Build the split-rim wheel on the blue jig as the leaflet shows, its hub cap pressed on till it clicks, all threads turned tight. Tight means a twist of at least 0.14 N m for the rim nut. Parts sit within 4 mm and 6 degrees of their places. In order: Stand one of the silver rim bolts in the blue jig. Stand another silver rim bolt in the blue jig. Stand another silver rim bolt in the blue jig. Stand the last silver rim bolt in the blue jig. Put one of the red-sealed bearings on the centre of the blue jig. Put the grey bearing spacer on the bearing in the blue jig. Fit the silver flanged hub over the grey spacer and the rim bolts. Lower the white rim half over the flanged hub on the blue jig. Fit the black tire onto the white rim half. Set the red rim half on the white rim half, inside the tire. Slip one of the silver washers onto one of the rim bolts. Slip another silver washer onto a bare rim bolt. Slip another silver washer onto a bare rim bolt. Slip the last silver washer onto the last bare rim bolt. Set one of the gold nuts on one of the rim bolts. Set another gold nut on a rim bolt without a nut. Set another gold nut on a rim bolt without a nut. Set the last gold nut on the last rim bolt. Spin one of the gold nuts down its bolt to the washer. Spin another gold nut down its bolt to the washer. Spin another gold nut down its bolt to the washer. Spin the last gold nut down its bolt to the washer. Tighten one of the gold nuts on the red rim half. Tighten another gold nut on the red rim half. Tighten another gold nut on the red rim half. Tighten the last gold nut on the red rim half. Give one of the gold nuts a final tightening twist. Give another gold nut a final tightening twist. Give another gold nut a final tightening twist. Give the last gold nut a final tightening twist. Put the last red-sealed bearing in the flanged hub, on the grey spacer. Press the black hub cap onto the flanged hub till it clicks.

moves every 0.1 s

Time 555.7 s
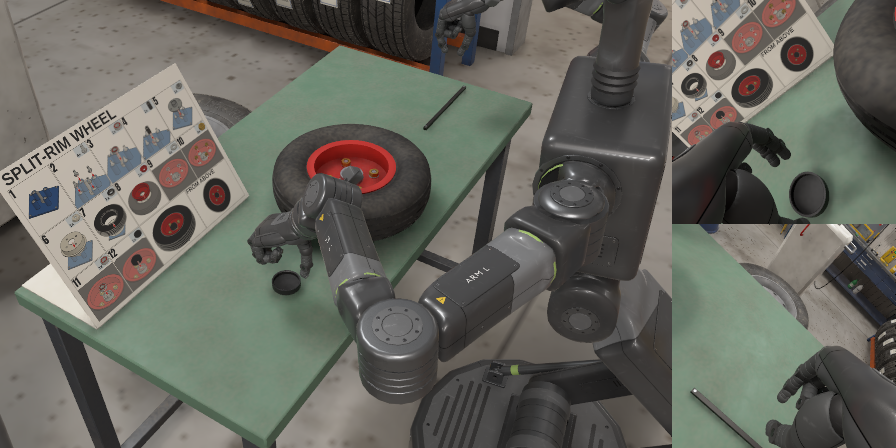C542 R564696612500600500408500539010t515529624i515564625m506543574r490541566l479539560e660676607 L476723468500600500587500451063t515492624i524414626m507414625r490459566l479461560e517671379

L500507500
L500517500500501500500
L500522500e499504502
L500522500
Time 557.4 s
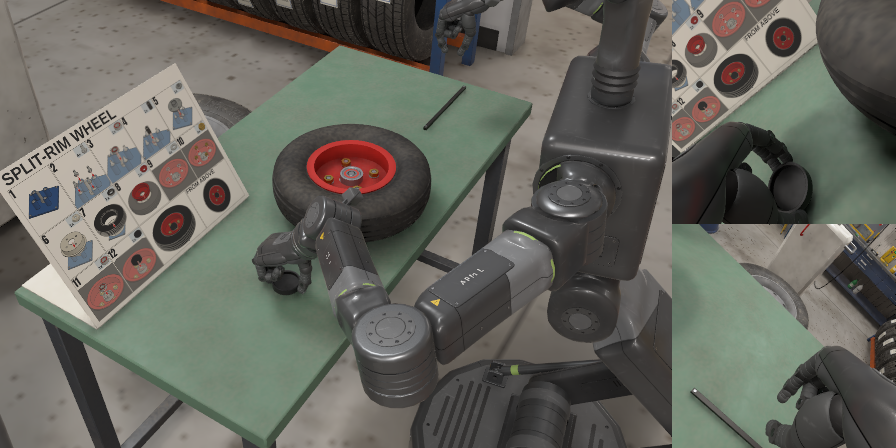C542 R564696612500600500408500539010t515529624i515564625m506543574r490541566l479539560e660676607 L476734468500600500586500450048t515485625i524421626m506422626r490459566l479461560e516674379

Li500506500
Lt500497499i499501499m500503499
Lt501486498i499503499m500506498r500500498l500499498
Lt501479497i499506499m500509498r500500497l501500497
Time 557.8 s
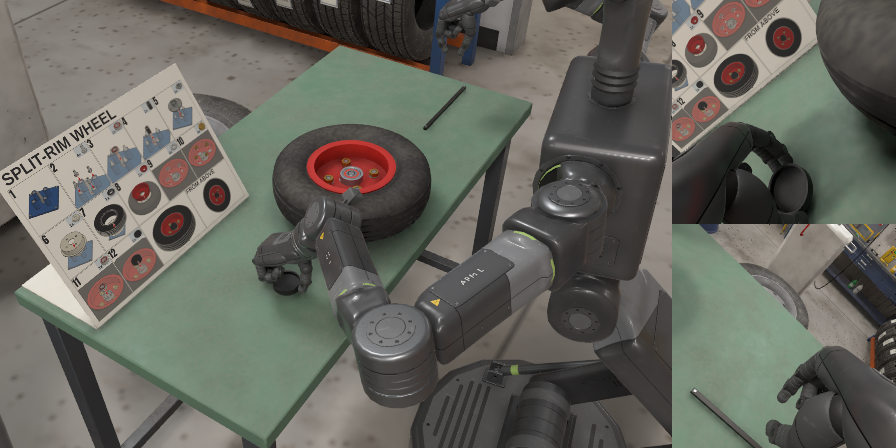C542 R564696612500600500408500539010t515529624i515564625m506543574r490541566l479539560e660676607 L476734468500600500586500450046t515485624i524424625m506424625r490459565l478461559e516674379

Lt501478496i499510498m500510497l501499497
Li499511498m500511497r500500497l501499497
Lm499512497r500500497
Ll500500498
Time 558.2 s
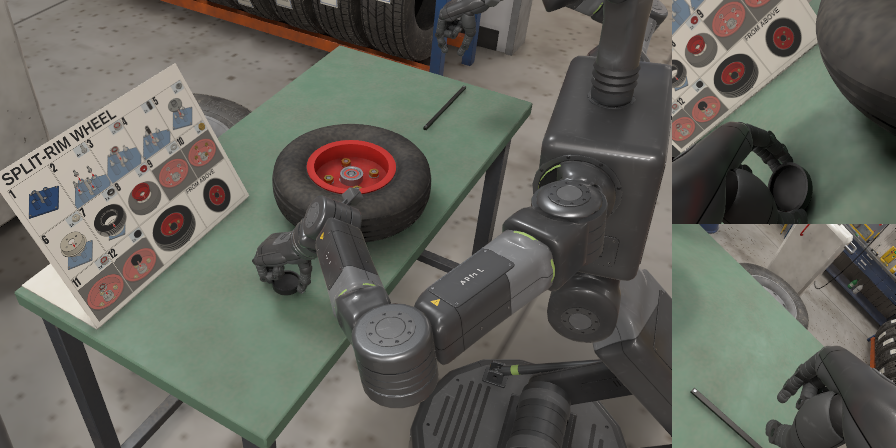C542 R564696612500600500408500539010t515529624i515564625m506543574r490541566l479539560e660676607 L476734468500600500586500450045t515484624i524424625m506424625r490459561l479460555e516674379

Lr500499497l500500498
hold
Ri500502500 Lr500499497l500499498
Rt500493501i500510502m499501507
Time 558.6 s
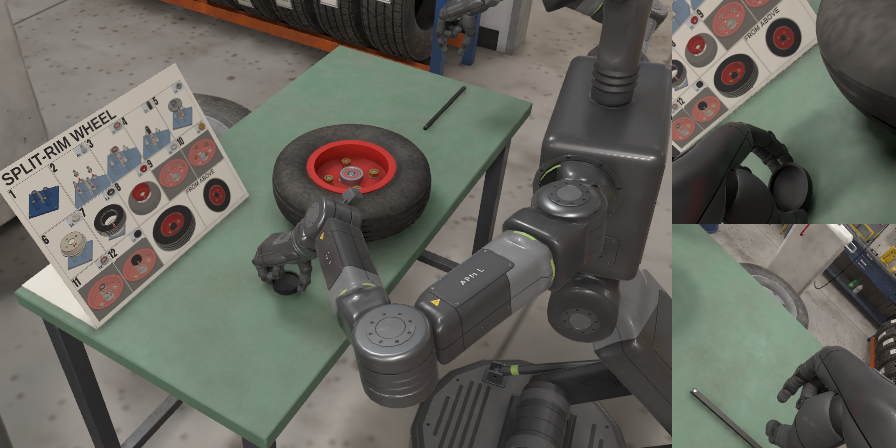C542 R564696612500600500408500539011t515529624i515565625m506543575r490541566l479539560e660676607 L476734468500600500586500450044t515484624i524425625m506424625r490458558l478459553e516674379

Rt500479502i502523502m499507526
Rt500467500i505532500m498532545 Lt501479496r500499498l500499499
Rt500468497i506529497m501553540
Rt500479497m502548521
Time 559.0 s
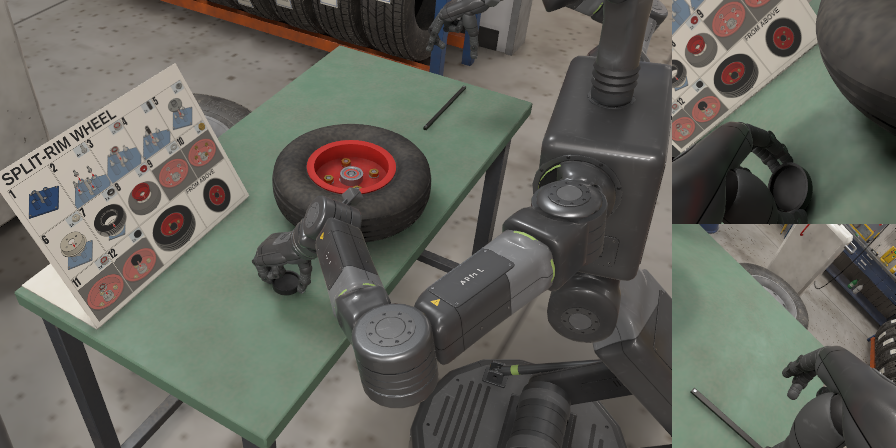C542 R564696612500600500408500539084t515494624i521601626m506584624r490541566l479539560e660676607 L476734468500600500586500450044t515484624i524425625m506424625r490458556l478458551e516674379

Ri504508498m501532504
Rm500515500
hold
R498498497499500500500i500499500m500502500 L500494500
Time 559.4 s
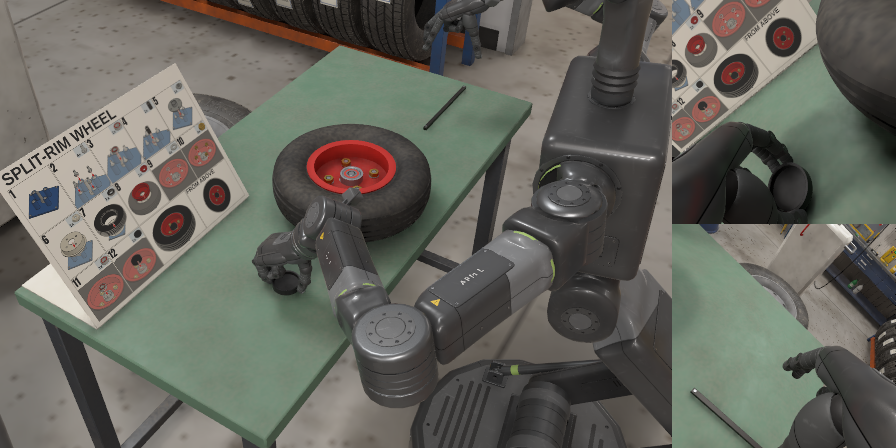C542 R564696612500600500408500539096t515488623i524606624m506606625r490541566l479539560e660676607 L476734468500600500586500450044t515484624i524425625m506424625r490458556l478458551e516674379

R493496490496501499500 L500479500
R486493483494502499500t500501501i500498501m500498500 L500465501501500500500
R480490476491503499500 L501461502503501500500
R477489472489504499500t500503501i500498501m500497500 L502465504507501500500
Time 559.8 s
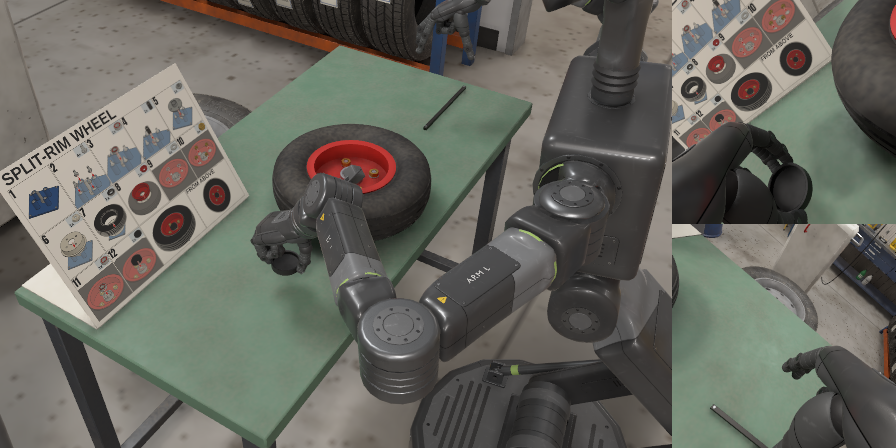C542 R558693604501599489409506541096t515489623i524604625m506604625r490541566l479539560e654671610 L476720469499600503586502449044t515484624i524425625m506424625r490458556l478458551e517671378

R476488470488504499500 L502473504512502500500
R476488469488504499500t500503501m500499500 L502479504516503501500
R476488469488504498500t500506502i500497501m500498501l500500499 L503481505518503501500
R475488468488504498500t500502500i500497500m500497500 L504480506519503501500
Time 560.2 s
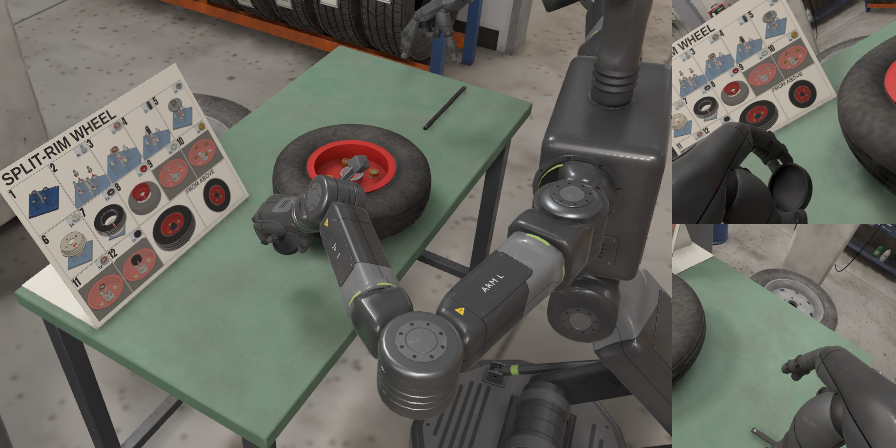C542 R547688591502596472412515545093t515494625i524601626m506602626r490541566l478539559e643662614 L477711473499597526584515448044t515484624i524425625m505424625r490458556l478458551e522670373

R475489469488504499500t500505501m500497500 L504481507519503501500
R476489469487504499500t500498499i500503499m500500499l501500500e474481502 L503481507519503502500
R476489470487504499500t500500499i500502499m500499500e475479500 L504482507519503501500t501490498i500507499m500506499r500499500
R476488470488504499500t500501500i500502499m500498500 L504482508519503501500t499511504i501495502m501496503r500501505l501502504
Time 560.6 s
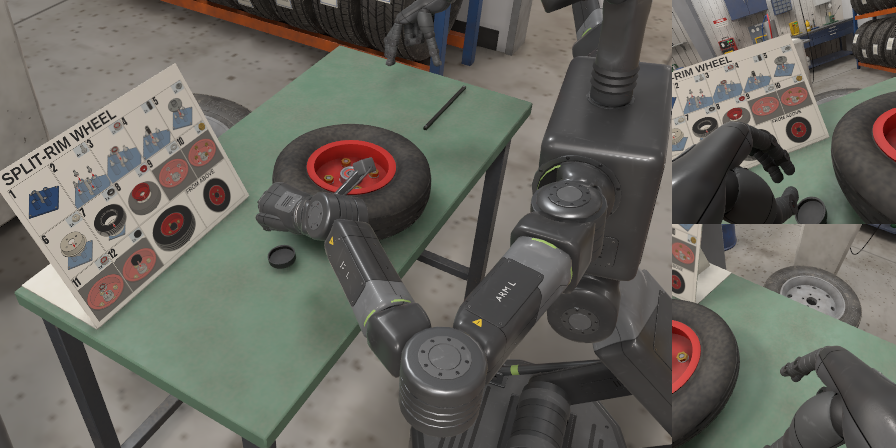C542 R538684579502590457415524546090t515494625i523598627m506600625r490541566l479539559e631653615 L479704476499588548582529450012t516463620i523436623m505436622r490457556l478458551e528671367

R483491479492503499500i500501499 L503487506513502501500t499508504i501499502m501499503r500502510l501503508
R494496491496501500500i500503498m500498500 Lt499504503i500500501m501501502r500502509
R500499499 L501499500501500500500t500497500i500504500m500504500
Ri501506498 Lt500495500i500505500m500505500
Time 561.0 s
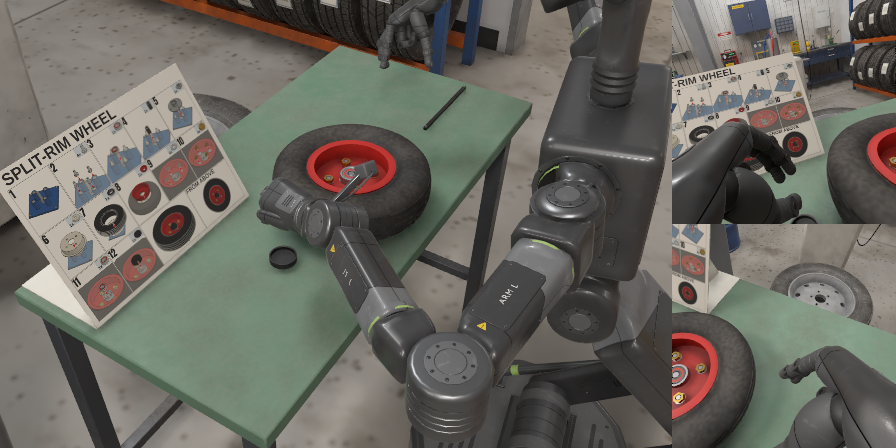C542 R534682573502587450416528546085t515496625i523595627m506598625r490541566l479539559e626650615 L479701478499582558581535452018t515469624i524435625m507436625r490460566l479461559e530671366

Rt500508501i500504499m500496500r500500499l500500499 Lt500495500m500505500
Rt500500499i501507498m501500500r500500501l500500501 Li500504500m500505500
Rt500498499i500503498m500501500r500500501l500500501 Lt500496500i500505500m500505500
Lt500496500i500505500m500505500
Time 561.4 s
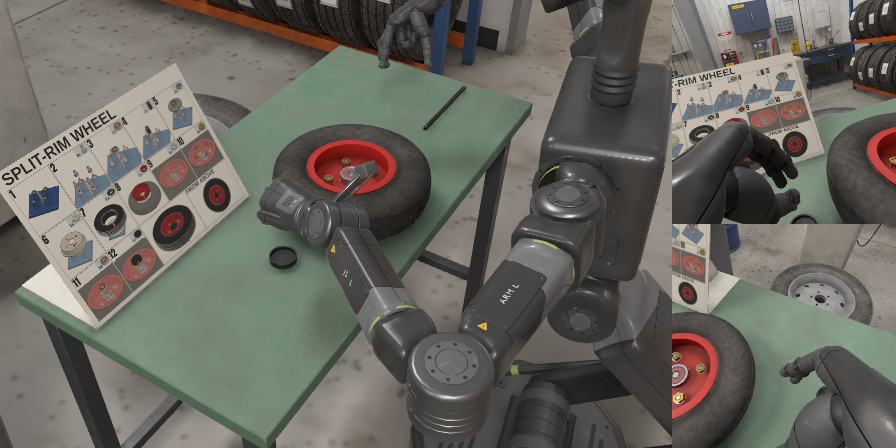C542 R534682573501587450416528546085t515497624i523597627m506597625r490541566l479539560e626650615 L479701478499582558581535452006t515463624i524442625m506443625r490460566l479461559e530671366

Ri500502499 Lt500496500i500505500m500505500
Lt500496500i500505500m500505500
R502499501t500497500i501506498m500503500 Lt500504500i500497500m500496500
R509498510504499500500 L499503502496500500500t499511500i500490500m500488500
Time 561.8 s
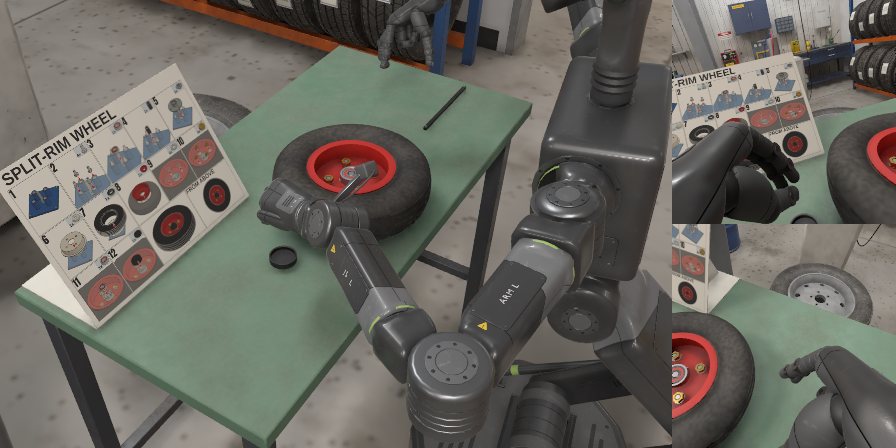C542 R534682573502587451416528546088t515494624i523596627m506599625r490541566l479539560e627650615 L479701478499582557581535452003t515462624i524444625m507445625r490460566l479461559e530671366

R517498522509497501500 L498508504493499500500t499502500i500499500m500497500
R526504533513496502500 L497510505491499500500t500504500i500497500m500496500
R531512538515495502500 L497510505490499499500t500502500i500498500m500498500
R533516539516494502500 L498510505490499499500t500509500i500491500m500491500
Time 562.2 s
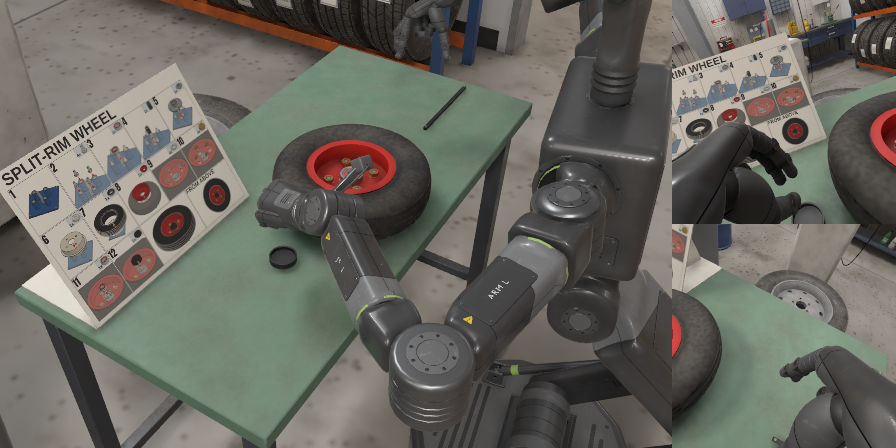C542 R544685586502594465413518546090t515493624i524597627m506600625r490541566l479539560e637657615 L478705479499588547581528449013t515467624i524439625m507439625r490460566l479461559e526672370

R533517540517494501500 L498510504491499500500t500502500i500498500m500499500
R533518541517495501500 L497510504491499500500t500505500i500495500m500495500
R532517539517495502500 L497510504490499500500t500502500i500498500m500498500
R528515534515495502500 L497511505490499499500t500507500i500493500m500492500
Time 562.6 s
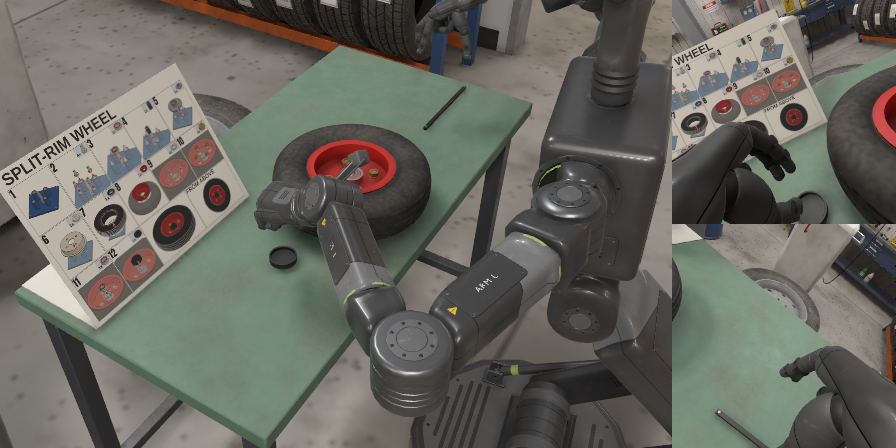C542 R559693606500600492409504541090t515493624i524597627m506600625r490541566l479539560e653669611 L477711481499594533582520447026t515473624i524433626m507432625r490460566l479461559e520672375

R523512527512496501500e524523487 L497511505490498499500t500502500i500499500m500499500
R512506515e513515493 L496511504491498500500t500506500i500495500m500495500
R503501505 L496511504491499500500t500502500i500498500m500499500
R500500500501500499500 L496511504491499500500t500507500i500493500m500493500
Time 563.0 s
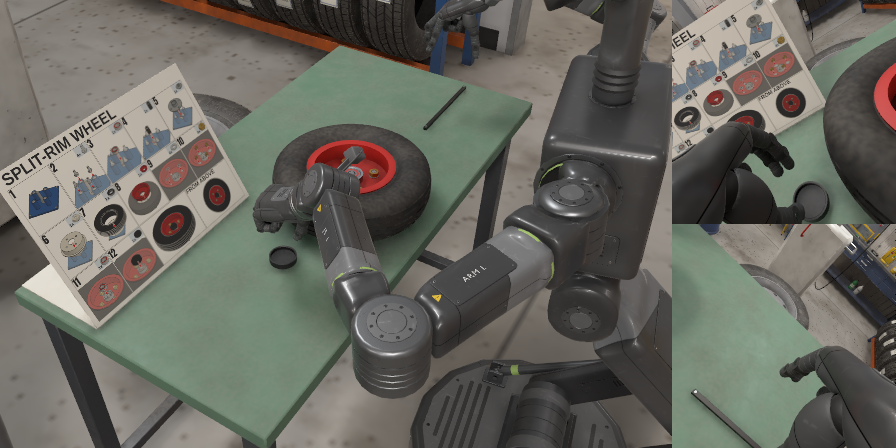C542 R564696612500600500408500538090t515493624i524597627m506600625r490541566l479539560e659676608 L476716483499598520584512446035t515478624i524428626m507428625r490460566l479461559e515672381

L496511505490499500500t500501500i500499500m500499500
R499499499500500500500 L497511504490499499500t500506500i500494500m500494500
L497511504491499499500t501502500i500499500m500499500
R500499499 L497511504491499500500t501507500i500493500m500493500
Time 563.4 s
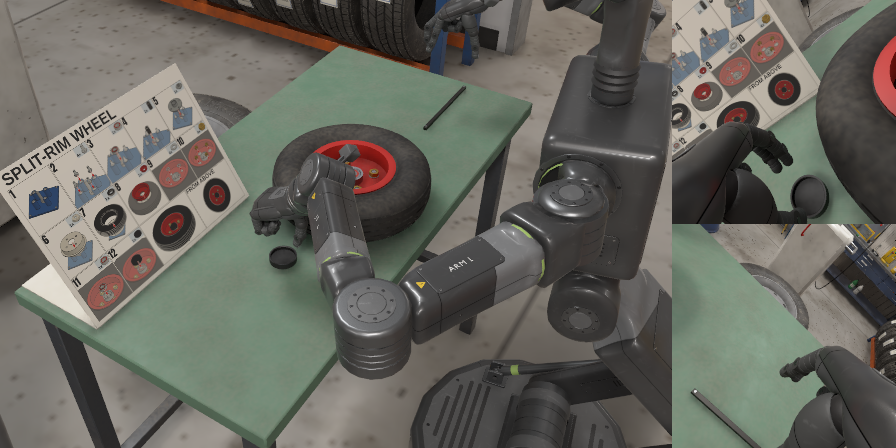C542 R563696612500600500408500538090t515493624i524597627m506600625r490541566l479539560e659676608 L474721484500600507585504447045t515483624i524423626m507423626r490460566l479461559e510673388

L497510504492499500500t500510500i500490500m500490500
L498506502495499500500
L499501500498500500500
hold
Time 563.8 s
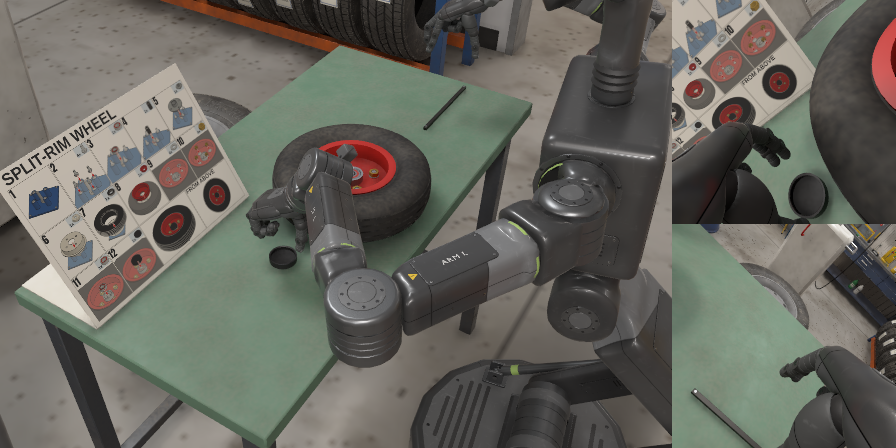C542 R563696612500600500408500538090t515493624i524597627m506600625r490541566l479539560e659676608 L474723485500600500585500447064t515493625i524414626m507413626r490460566l479461559e507673393

hold
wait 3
R499498498
hold
hold
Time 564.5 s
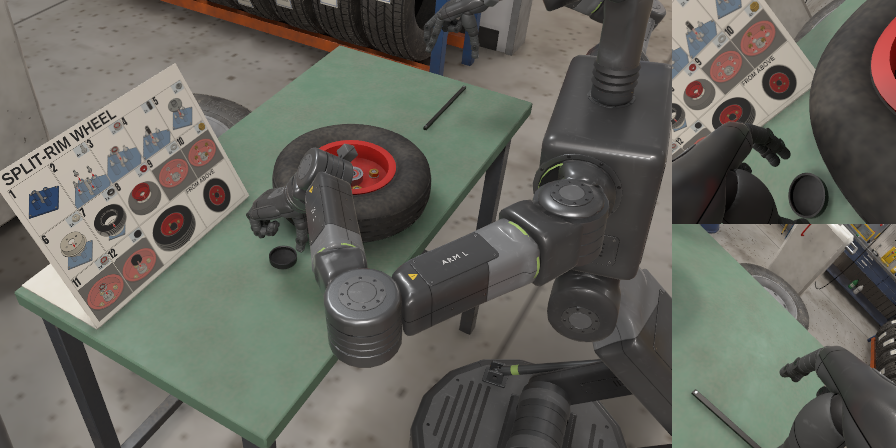C542 R563696612500600500408500538090t515493624i524597627m506600625r490541566l479539560e659675608 L474723485500600500585500447064t515493625i524413626m507413626r490460566l479461559e507673393

hold
L500510499
L500520499
L500524499
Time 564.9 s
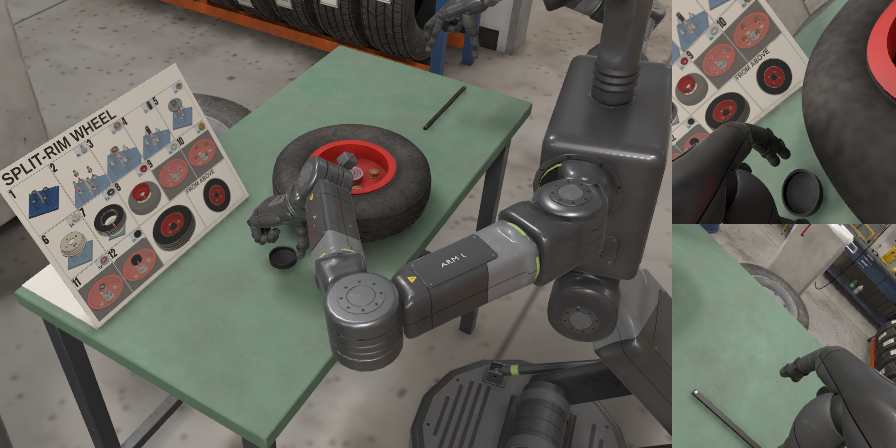C542 R563696612500600500408500538090t515493624i524597627m506600625r490541566l479539560e659675608 L474728485500600500585500447064t515493625i524413626m507413626r490460566l479461559e507675393

L500520499
L500515499500499500500
L500510499
L500505499500500500500
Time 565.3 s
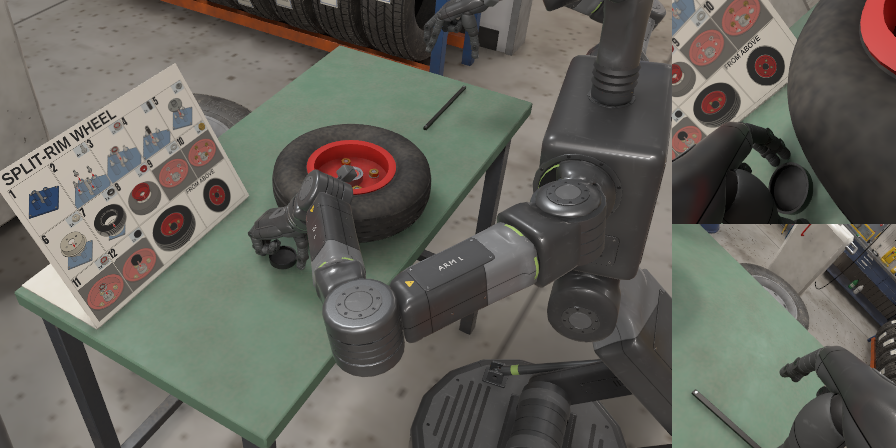C542 R563696612500600500408500538090t515493624i524597627m506600625r490541566l479539560e659675608 L474734485500600500585500448064t515493625i524413626m507413625r490460566l479461559e507678393

L500501499
Le499496500
Lt500497500i500502500m500503500
Lt500495500i500504500m500505500
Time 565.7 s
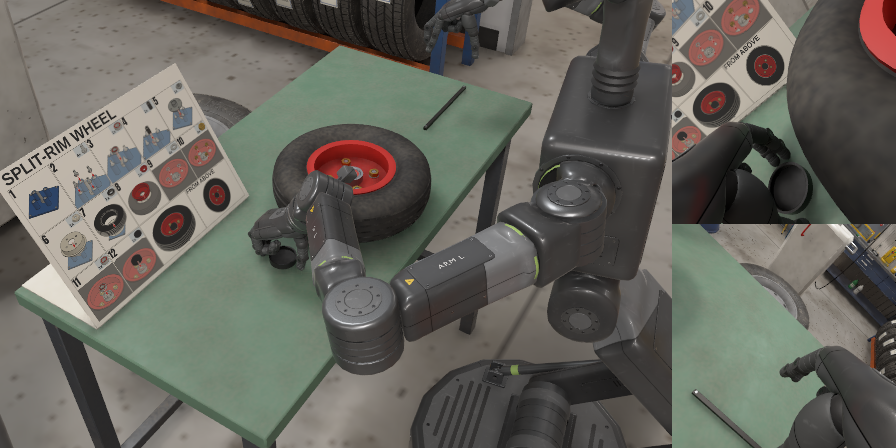C542 R563696612500600500408500538090t515493624i524597627m506600625r490541566l479539560e659676608 L474734485500600500585500447062t515492625i524414626m507414625r490460566l479461559e507677393

Li500504500
Lt500496500i500504500m500505500
Lt500496500i500505500m500505500
Lt500496500i500505500m500505500
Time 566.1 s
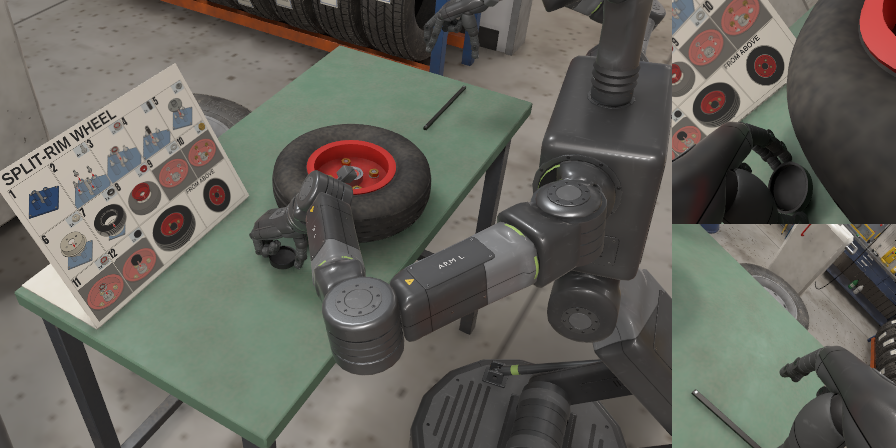C542 R563696612500600500408500538090t515493624i524597627m506600625r490541566l479539560e659676608 L474734484500600500585500447051t515486625i524420626m507420625r490460566l479461559e507677393

Lt500496500i500505500m500505500
Lt500496500i500505500m500505500
Lt500501500i500506500m499500500
Lt500497500i499502500m500501500
Lt501490499i499503499m500504499r500500498l500499499
Lt501484498i499505499m500507498r500500497l501500497
